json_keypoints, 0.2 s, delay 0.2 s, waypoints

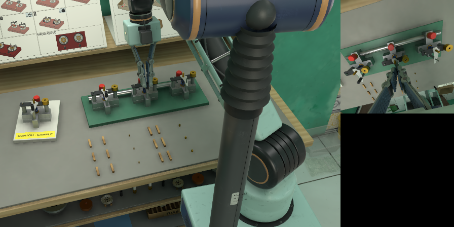R 537 154 113, -25 -2 -97, 7 -100 0, 5. Camera -565 379 979, 72 -20 -66, -24 -97 2
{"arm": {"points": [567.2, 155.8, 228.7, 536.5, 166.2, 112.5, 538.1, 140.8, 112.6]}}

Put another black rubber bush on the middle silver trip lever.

{"arm": {"points": [566.8, 155.6, 225.0, 536.8, 164.4, 108.6, 538.1, 142.5, 108.7]}}
